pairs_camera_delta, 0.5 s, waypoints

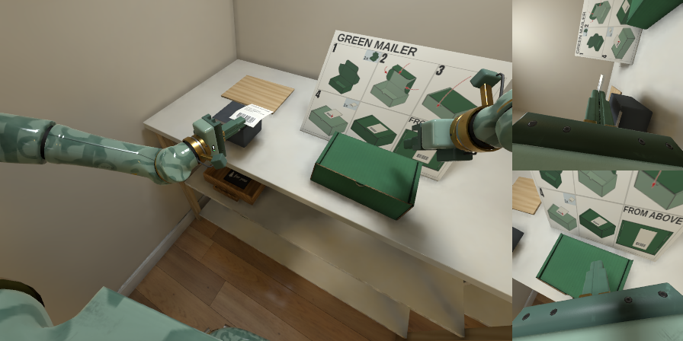R 341 -59 460, -2 2 100, 100 -2 2, 0. L -42 -125 548, 70 -56 44, 0 62 78, 0. Base. Camera 475, 0 -63 -77

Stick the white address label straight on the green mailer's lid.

R: position x=+14 y=+2 z=-2 rotation rx=-0.1 ry=+0.8 rz=+0.7 | L: position x=+173 y=+59 z=-44 | base forward=+0 left=+0 turn_left=+0.0
